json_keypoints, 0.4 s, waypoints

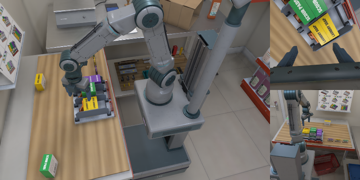R 474 14 164, 0 0 -100, -88 48 0, 88. Base. Camera 379 640 918, -18 -62 -77, -97 23 4
{"arm": {"points": [475.1, 14.2, 283.5, 521.7, -12.0, 163.3, 427.3, 40.2, 163.7]}, "base": [0.0, 0.0, 0.000]}

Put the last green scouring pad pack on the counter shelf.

{"arm": {"points": [519.1, 88.7, 284.0, 572.6, 91.8, 163.9, 464.9, 85.7, 164.2]}}
